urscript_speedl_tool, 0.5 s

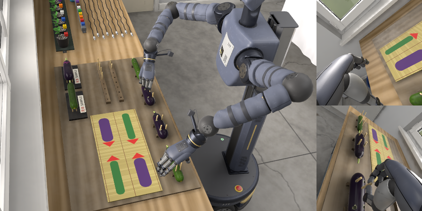R 29 1186 1369, -2 100 -7, -10 -7 -99, 0, tips 17 35 106, 19 54 108, 7 43 70, -10 41 62, -21 40 57. L 126 1069 806, 0 100 0, 94 0 34, 96, tips 15 12 123, 21 -106 124, 4 -106 125, -13 -107 122, -28 -104 102. Base. Camera 2042, 4 69 72, 100 -6 0

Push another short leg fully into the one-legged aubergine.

speedl(in_tool([-0.003, 0.020, 0.002, 0.00, -0.01, 0.00]), a=5) # right
rq_move(255) # right
set_thumb([0.000, 0.000, 0.000]) # right
set_index([0.000, 0.000, 0.000]) # right
set_middle([0.000, 0.000, 0.000]) # right
set_ring([0.000, 0.000, 0.000]) # right
set_little([0.000, 0.000, 0.000]) # right
speedl(in_tool([0.000, 0.000, 0.000, 0.00, 0.00, 0.00]), a=5) # left
rq_move(0) # left
set_thumb([0.000, 0.000, 0.000]) # left
set_index([0.000, 0.000, 0.000]) # left
set_middle([0.000, 0.000, 0.000]) # left
set_ring([0.000, 0.000, 0.000]) # left
set_little([0.000, 0.000, 0.000]) # left
set_base([0.000, 0.000, 0.000])
